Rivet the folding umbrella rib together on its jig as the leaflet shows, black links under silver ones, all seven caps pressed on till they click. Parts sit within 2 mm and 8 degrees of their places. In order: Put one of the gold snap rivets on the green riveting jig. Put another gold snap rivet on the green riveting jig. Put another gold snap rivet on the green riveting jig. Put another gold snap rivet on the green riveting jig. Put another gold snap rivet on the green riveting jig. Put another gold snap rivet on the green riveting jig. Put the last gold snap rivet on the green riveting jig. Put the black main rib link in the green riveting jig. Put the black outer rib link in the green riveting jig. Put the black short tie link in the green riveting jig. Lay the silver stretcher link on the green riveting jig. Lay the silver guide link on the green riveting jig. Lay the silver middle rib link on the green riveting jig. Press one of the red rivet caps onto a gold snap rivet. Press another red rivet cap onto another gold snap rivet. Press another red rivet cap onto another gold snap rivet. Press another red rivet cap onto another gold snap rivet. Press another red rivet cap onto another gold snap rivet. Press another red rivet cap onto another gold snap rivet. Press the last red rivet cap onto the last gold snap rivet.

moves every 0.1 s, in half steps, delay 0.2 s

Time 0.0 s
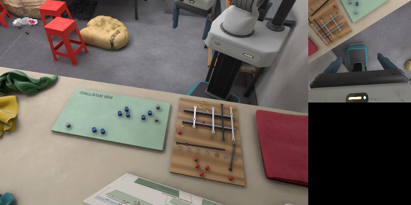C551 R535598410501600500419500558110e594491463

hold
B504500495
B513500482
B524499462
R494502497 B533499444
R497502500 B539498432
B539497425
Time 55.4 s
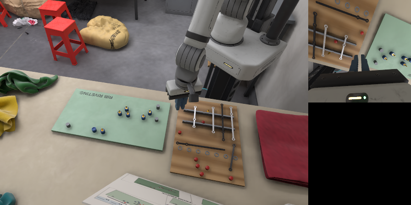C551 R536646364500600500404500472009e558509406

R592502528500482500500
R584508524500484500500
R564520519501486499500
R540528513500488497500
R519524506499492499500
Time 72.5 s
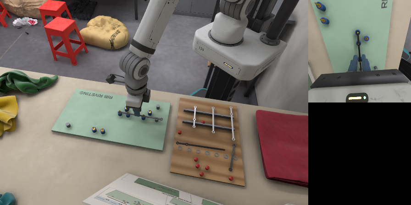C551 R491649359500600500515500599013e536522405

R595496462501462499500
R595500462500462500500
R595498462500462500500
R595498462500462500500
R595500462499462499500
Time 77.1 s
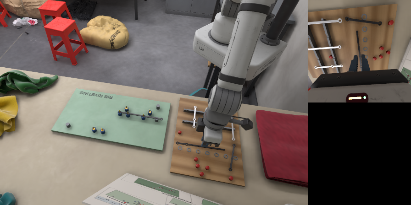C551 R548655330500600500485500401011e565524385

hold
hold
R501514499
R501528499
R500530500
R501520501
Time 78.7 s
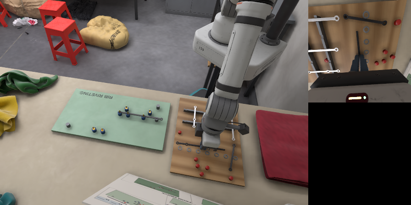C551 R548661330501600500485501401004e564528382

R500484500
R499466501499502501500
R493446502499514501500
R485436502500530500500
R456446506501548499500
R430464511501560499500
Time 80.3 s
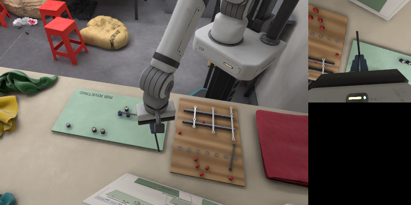C551 R500646337501600500400501495004e541527394

R410498515500568500500
R409500513500566500500
R410500512501566501500
R411500513501568501500
R410500515499568501500
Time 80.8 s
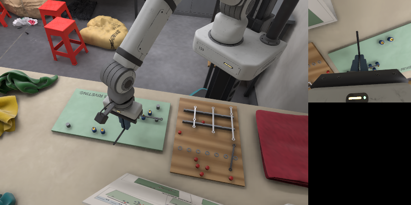C551 R475646341500600500416500555004e529536397

R410500515499568501500
R411500513500568500500
R411500513500566500500
R411502513499566501500
R416506512499566501500
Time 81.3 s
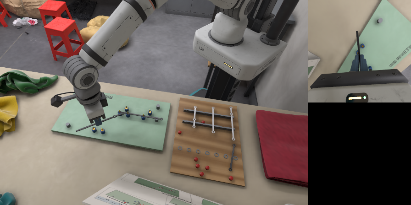C551 R451646344501600500466500594004e516551399

R434516510500560500500
R454524509501550501500
R476520502500534503500
R492512500499518501500
R499504501499508501500
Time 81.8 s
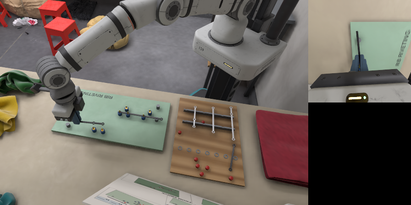C551 R435650347500600500517500599004e508570400

hold
R500498500500500500500
hold
hold
hold
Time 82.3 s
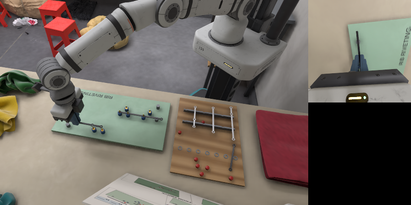C551 R435651347500600500519500598004e508571400

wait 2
R501508499
R501514499500500497500
R500516500
R500514500
R501510501
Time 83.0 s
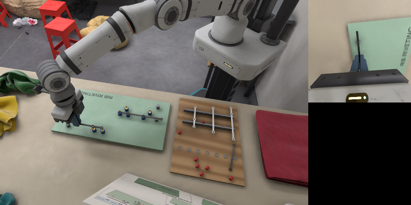C551 R435654347501600500519500598004e508573400

R500510500
R500510500
R500510500
hold
hold
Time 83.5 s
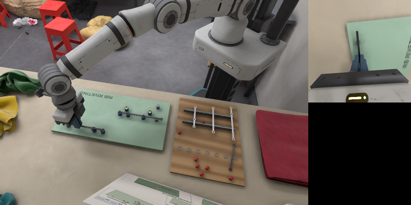C551 R435656347501600500519500598004e507575400

hold
R501502501500500500510
R501502501500500500507
hold
hold
hold
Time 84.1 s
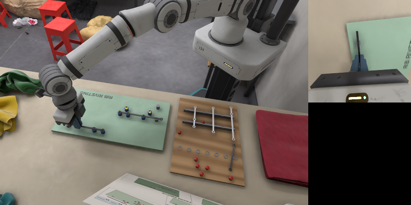C551 R435657347501600500519500598013e508575400

R500498500
hold
hold
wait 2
R500484500
R503466500500498500500
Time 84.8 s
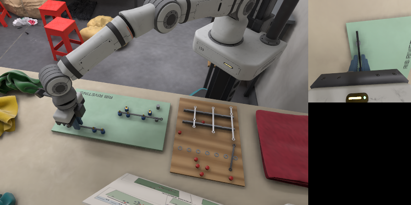C551 R435657347501600500519500598011e507575400

R518452498500494500500
R538450494500488500500
R568462489500480500500
R591482487500476500500
R604494485500474500500
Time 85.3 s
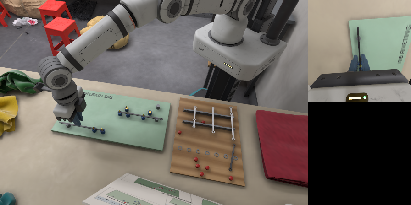C551 R443646345501600500510500600011e512558400

R604498485500472500500
R604498485500472500500
R604498485501474499500
R603498483501474499500
R601500485500472500500
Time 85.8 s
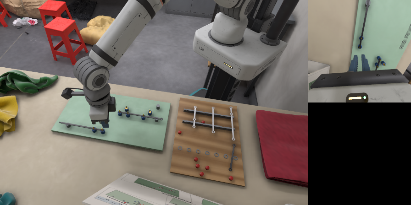C551 R469646342500600500487500599011e527538397

R603500486500472500500
R604500485501474499500
R604500485500474497500
R604500485499474499500
R604498485500472500500
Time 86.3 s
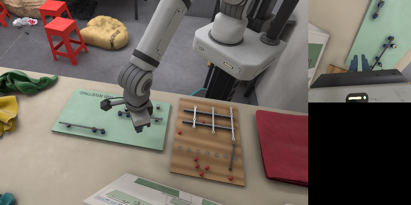C551 R497646337500600500463500593011e541528394

R604498485500472500500
R603500483501474499500
R604500485501474499500
R604500485500472500500
R604498485499472499500
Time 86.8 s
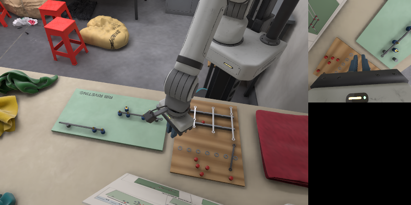C551 R527646332500600501438500579011e556521391

R603498483499474499500
R603500486501474499500
R604500485500474500500
R601502485500472500500
R594510487500472500500
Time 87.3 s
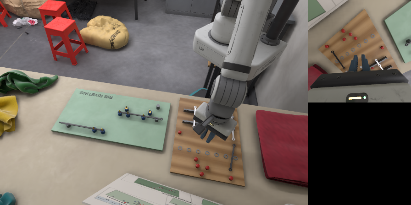C551 R553646329500600500422500563011e571518389

R582522488500474497500
R556534492500478497500
R530540495500480500500
R511532497500486500500
R503518500499492499500
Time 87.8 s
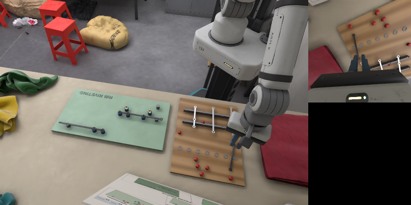C551 R574653325500600500409500541011e580522384

hold
R500500500500500500500
R500500500
hold
hold
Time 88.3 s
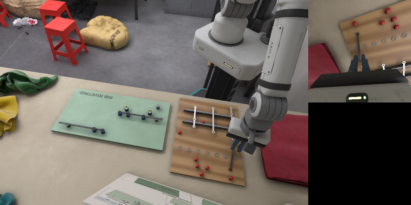C551 R574655325500600500407500538011e580523382

hold
hold
R500514500
R499528501
R500528500501500499500
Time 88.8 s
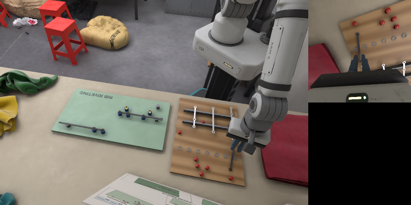C551 R574657325500600500407500538011e580524382

R500520500
R500510500
R501506501
hold
hold
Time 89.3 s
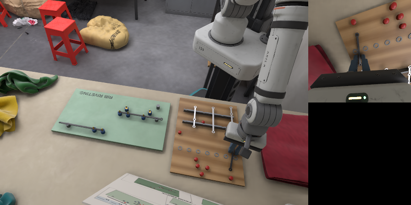C551 R574661325501600501407500538011e579527379

R500500500500500500489
hold
hold
hold
hold
hold
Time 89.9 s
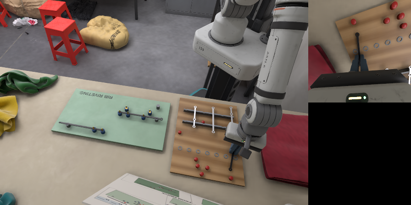C551 R574661325501600501407500538004e579527379

R500484500
R499464501
R494444503500508500500
R485434508500518500500
R458446521500526500500
R432466535500534500500
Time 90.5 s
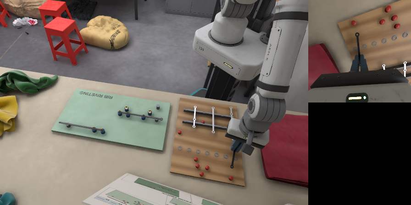C551 R573651326501600500410500544004e579521385

R415484541500538500500
R413494544500538500500
R413498544501538501500
R413500544501540501500
R411500543501540501500
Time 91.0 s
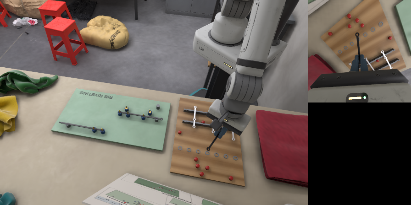C551 R551646337501600500430501571004e568515393

R413500544499538501500
R413500544499538501500
R413500544501538501500
R411500543501538501500
R412500542500538500500
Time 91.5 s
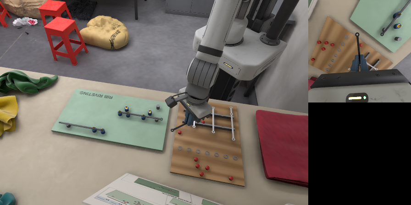C551 R530646348501600499457501590004e555515399

R413498544500538500500
R413500544501538501500
R417502543501538501500
R422506540501538501500
R439516531499534501500
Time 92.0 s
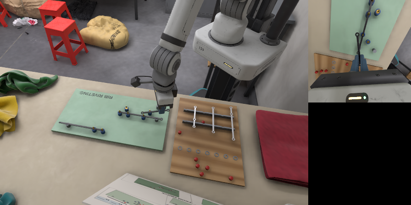C551 R504646361501600500496500600004e543516406

R460524520499528501500
R481522509501518501500
R492512503501510501500
R499506501
R501502501500502500500
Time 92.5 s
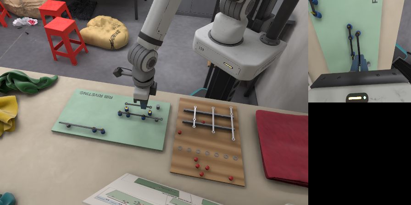C551 R494651366500600500517500598004e536520407

hold
hold
hold
R500506500
R500514500499500499500
R500516500
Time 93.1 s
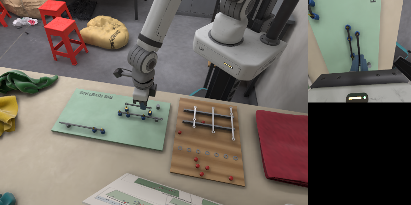C551 R494652366500600500519500598004e536521407

R500512500
R501510499
R501512499
R500512500
R500510500
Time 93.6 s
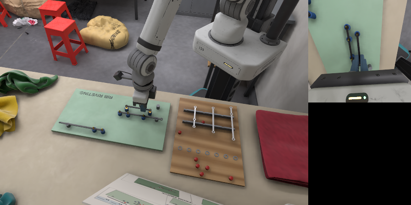C551 R495655366501600500519500598004e534523405

hold
hold
R501500501
hold
hold
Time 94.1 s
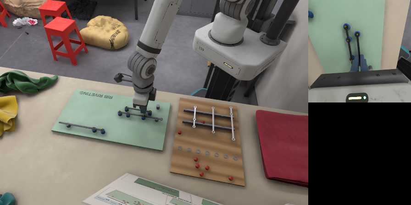C551 R494657366501600500519500598004e534524405

hold
hold
R500500500500500500510
R500500500500500500507
hold
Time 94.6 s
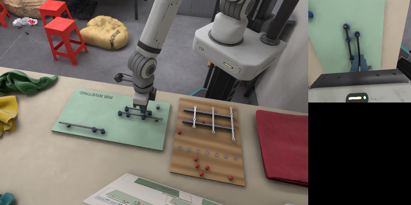C551 R494657366500600500519500598004e534524405

hold
hold
hold
R500484500
R503466500500498500500
R518452501500486500500
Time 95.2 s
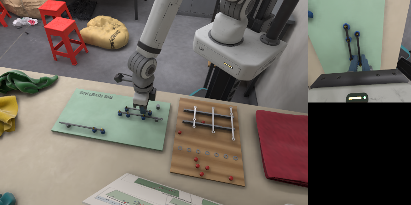C551 R494655366501600500519500598011e534523405

R537450499500472500500
R556464495500454500500
R571482495500442500500
R578496496501436501500
R579500494501434501500
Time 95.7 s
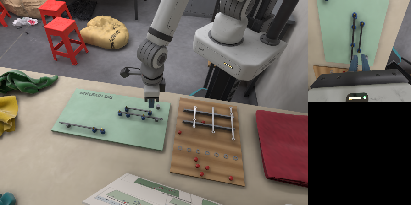C551 R508646365500600500481500598011e544514408

R579500494501436499500
R579498494501436499500
R579498494500436500500
R579502494500436500500
R578506496499436499500
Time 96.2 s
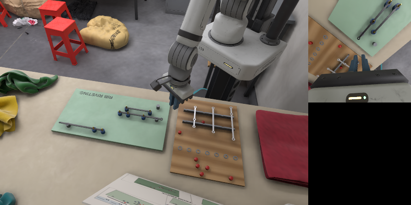C551 R529646363499600500428499569011e555510406

R575514496500436497500
R557524498501442499500
R535532497500454500500
R517528499500468500500
R506516500500482500500
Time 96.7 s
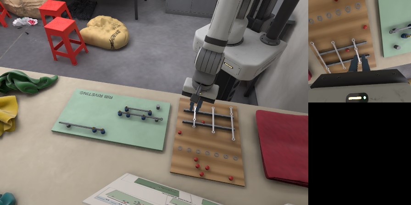C551 R544651362500600500404500527011e562510402

R501506499500492500500
hold
R500500500
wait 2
R500512500
R500524500500500497500
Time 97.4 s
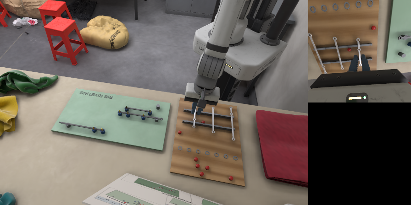C551 R545653362500600500402500519011e562512400

R500524500
R500518500
R501510501
R500506500
hold
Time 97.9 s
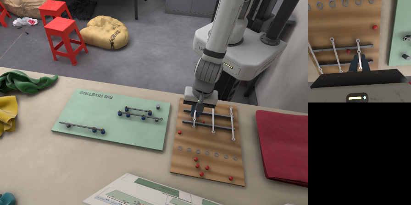C551 R545658362501600500402501519011e560515397

hold
R500498500500500500489
hold
R500500500
hold
